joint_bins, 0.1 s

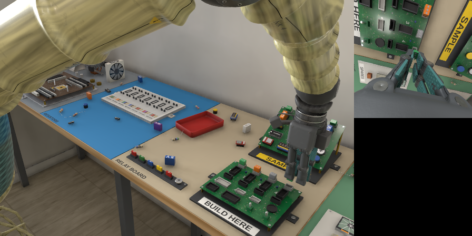R joints 142 53 9 100 -62 -55 -79, 688 -553 78, 0 0 -100, 100 9 0, 11. Torso joints 615. Base. Camera 55 -838 556, 58 67 -46, 76 -65 0

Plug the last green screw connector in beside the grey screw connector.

127 129 128 128 128 129 127 15 128 128 128 128
